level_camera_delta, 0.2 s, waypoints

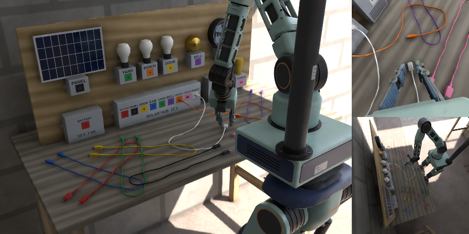R 184 646 1323, 15 86 48, 96 0 -28, 32. Base. Camera 684, -1 43 90, 100 3 0

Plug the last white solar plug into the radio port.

R498509499500500500500
